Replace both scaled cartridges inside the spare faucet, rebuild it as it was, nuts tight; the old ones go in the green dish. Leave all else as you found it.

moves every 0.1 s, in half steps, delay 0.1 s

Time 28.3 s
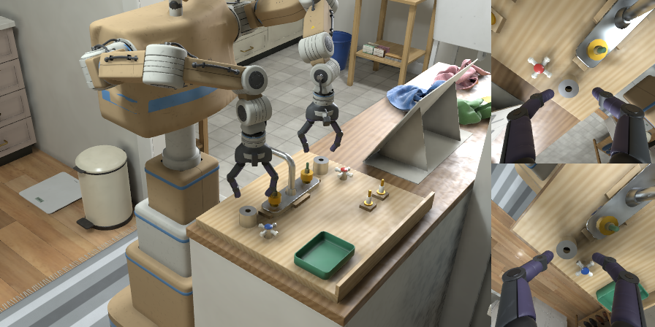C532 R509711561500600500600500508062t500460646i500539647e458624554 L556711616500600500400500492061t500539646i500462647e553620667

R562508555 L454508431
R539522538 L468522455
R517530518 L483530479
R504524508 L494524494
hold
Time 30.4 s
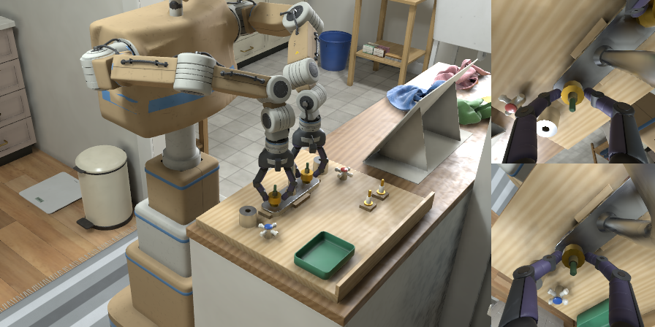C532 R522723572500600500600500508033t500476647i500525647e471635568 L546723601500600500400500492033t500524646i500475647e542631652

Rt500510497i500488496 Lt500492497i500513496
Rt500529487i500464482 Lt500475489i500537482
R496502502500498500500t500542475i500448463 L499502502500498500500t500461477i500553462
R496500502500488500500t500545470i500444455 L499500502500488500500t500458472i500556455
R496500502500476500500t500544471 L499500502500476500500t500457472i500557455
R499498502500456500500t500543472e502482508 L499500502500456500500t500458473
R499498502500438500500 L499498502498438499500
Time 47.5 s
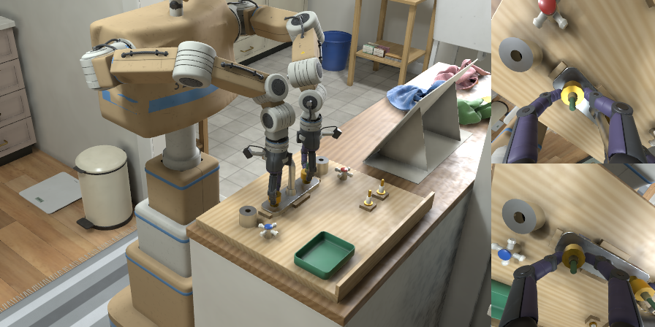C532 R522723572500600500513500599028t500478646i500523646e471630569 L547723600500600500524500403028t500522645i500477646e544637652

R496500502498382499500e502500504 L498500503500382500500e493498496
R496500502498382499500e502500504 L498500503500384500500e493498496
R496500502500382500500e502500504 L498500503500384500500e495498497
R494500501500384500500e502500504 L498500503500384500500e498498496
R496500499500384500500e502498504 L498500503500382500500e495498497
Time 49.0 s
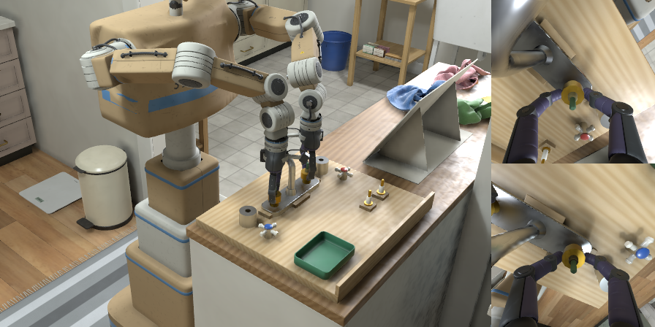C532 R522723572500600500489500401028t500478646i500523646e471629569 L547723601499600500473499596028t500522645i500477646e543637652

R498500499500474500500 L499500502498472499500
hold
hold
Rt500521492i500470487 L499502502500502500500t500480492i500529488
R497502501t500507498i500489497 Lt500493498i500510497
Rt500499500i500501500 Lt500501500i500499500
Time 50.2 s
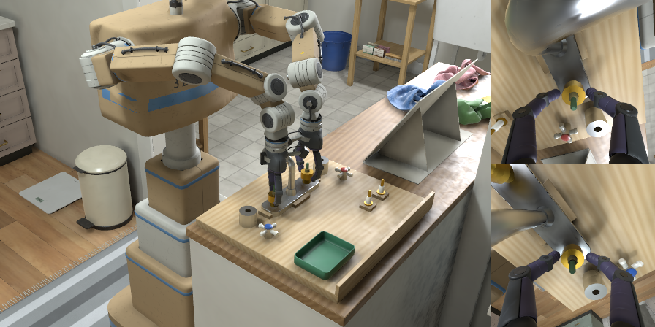C532 R522723572500600500508500400043t500470646i500529646e471628570 L547723601500600500454500589042t500530646i500471646e544636652

R497502501500620500500 L496500502500608500500
R496502502500618500500 L498500503500604500500
R496500502500620500500 L498500503500604500500
R496502502500618500500 L498502503498604499500e496490499
R496502502500620500500e504512505 L498502503498606499500
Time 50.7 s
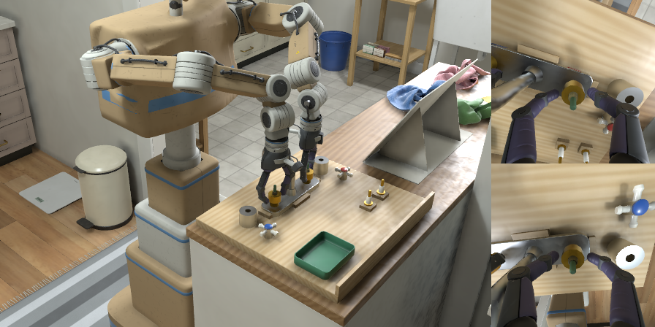C532 R522723572500600500417500444044t500469646i500530646e471634567 L547723600500600500544500590044t500531646i500470646e542631652

R496502502500616500500e504500505 L499502502500604500500e495502497
R496502502498618499500e503496507 L498500503501606498500
R496502502500618500500e503496507 L498502503500606500500e498506496
R496500502500618500500e505498511 L498502503500606500500
R499500502500618500500e503498507 L499502502500604500500e500500500
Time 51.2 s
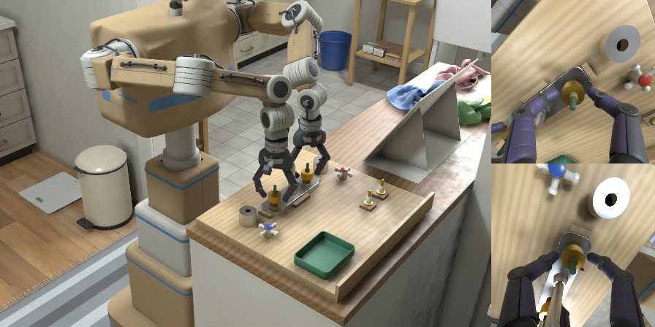C532 R522723572500600500411500547044t500469646i500530646e471636566 L547723601500600500599500515044t500531646i500470646e541630652

R496502502500620500500 L498500503499606497500e497500498
R496502502500616500500e502500504 L498502503500602500500e498502499
R497502501500618500500e503494507 L499500502500604500500e498500499
R497500501500620500500e503492507 L499500502500606500500e497502498
R496500502500620500500e502498504 L498502503498606499500
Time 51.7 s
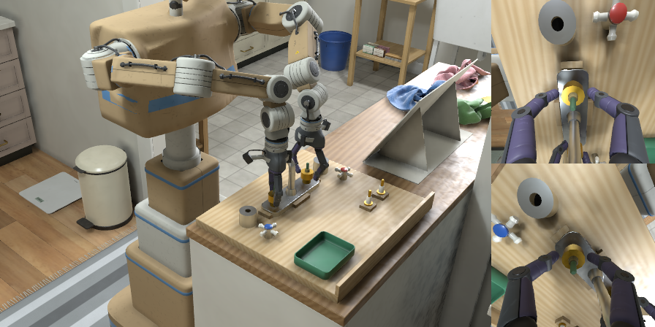C532 R522723572500600500498500600044t500469646i500530646e471636567 L547723600499600500570500429044t500531646i500470646e542631652

R496502502500620500500e502500504 L498502503498606499500e497496498
R496502502500616500500e502498504 L498500503501604498500e497502498
R498502503500618500500e502498504 L498502503501606498500e496508495
R499500502500610500500e502496504 L499502502500598500500
R497502501500570500500 L499502502500562500500
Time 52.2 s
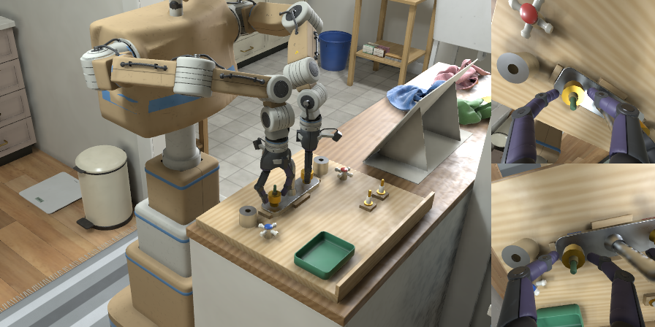C532 R522723572500600500587500549044t500469646i500530646e471636567 L547723601500600500482500402044t500531646i500470646e541631652

R496502502500528500500
hold
hold
R496500502t500505500i500495500 L498498503t500495500i500504500
L496498502497500501500
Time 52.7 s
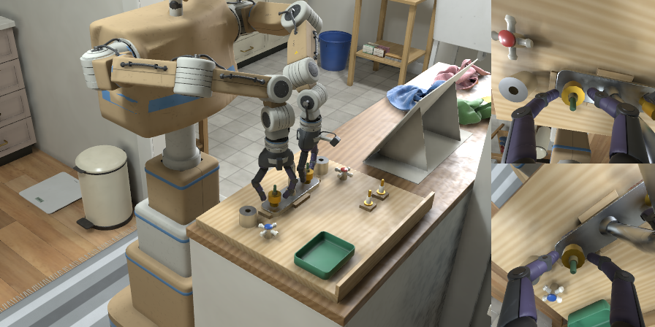C532 R522723572500600500598500519044t500469646i500530646e471636567 L547723601500600500456500410044t500531646i500470646e541630652

R496498502t500505500 Lt500495500i500504500
R496500502t500505500i500496500 Lt500495500i500504500
Rt500505500i500496500 L499500502t500495500i500504500
Rt500502500i500499500 Lt500495500i500504500
Rt500509497i500486496 Lt500495498i500507498
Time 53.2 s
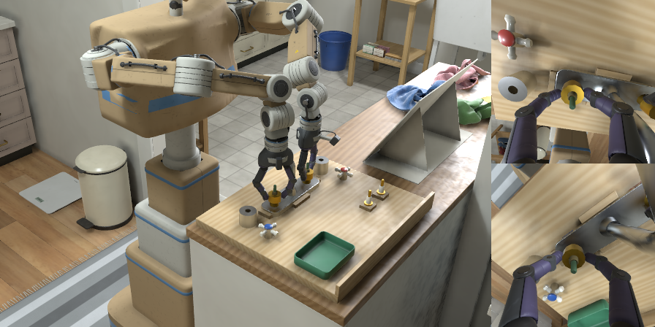C532 R522722572500600500598500520032t500476646i500525647e471636567 L547722600500600499456499410032t500523646i500475646e542629652

R496502502498496499500t500519492i500472488 L498502503500496500500t500486494i500522492
R496502502498480499500t500526488i500462481 L498502503500480500500t500477490i500535484
R496500502500458500500 L498500503500460500500t500475489i500537482
R496500502500428500500t500526488i500462481 L498500503500432500500t500474489i500537482
R498500503500400500500 L498500503500408500500
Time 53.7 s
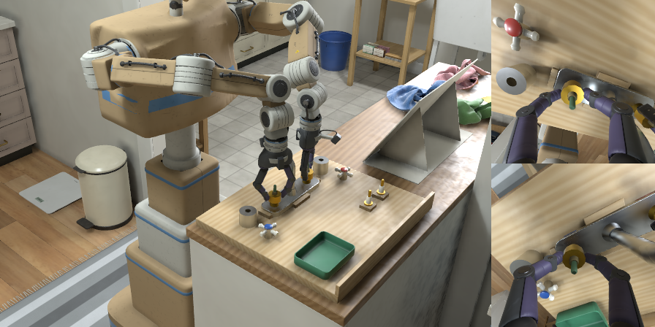C532 R522723572500600500592500540028t500479645i500523646e471635566 L547722600500600499475499403028t500522645i500477646e542630652

R498500503500388500500 L498500503500398500500t500474488
R498500503500384500500e503472517 L498500503500396500500i500537482
R498500503500384500500 L498500503502394501500
R496500502500384500500e503488509 L498500503499394502500e495510497
R496500502500384500500e502500504 L498500503499394502500
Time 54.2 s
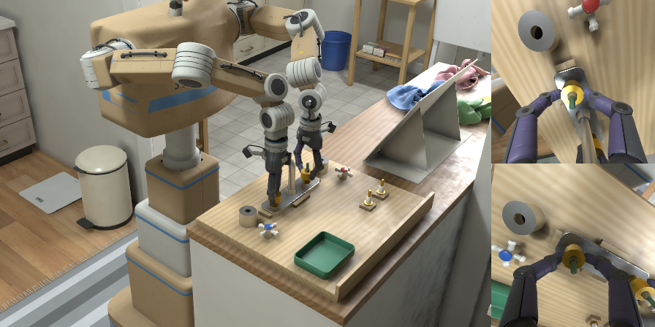C532 R522722572500600500515500599028t500478645i500523646e471630568 L547722600500600500563500422028t500521645i500477646e543636652

R498500503500382500500 L498500503500394500500e495496497
R497500505498386499500e503496507 L496500502500396500500e492492494
R495500504498386499500e503502502 L496500502500396500500e492494497
R496500502500384500500e502504501 L496500502499396502500
R496500502499382502500e502502504 L496500502499396502500e495500497
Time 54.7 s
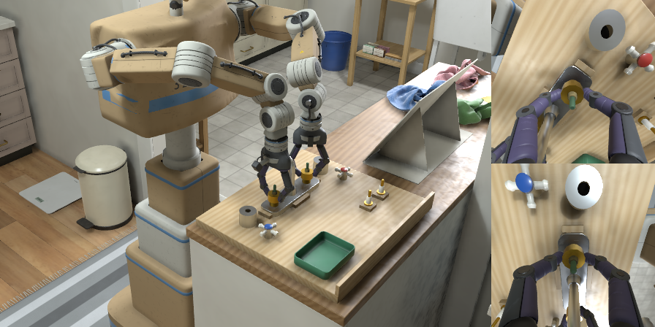C532 R522722572500600500421500561028t500478645i500523646e471629569 L547722600500600500600500506028t500521645i500477646e544636652

R496500502500384500500e502500504 L496500502499396502500
R496500502500384500500e502498504 L494500501500394500500e492496494
R494500501500384500500e502498504 L494500501502394501500e492494494
R494500501500384500500e501498503 L496500499499394502500e492494494
R494500501500382500500e501500503 L496500499499394502500e495496497
